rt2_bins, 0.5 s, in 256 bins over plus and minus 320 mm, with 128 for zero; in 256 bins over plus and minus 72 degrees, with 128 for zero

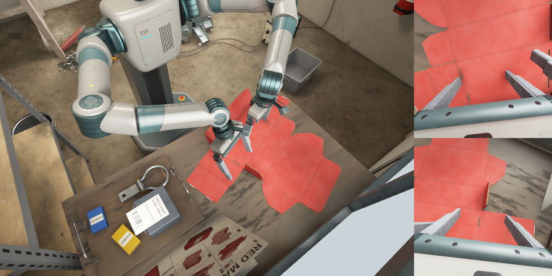R 749 -79 41, 40 14 -90, 24 -97 -4, 128. L 667 103 15, 1 0 -100, 16 -99 0, 127. Base. Camera 940 -400 811, -39 33 -86, 64 77 0

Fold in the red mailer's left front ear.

0 114 124 117 128 117 127 0 128 128 134 128 128 128 0 128 128 128
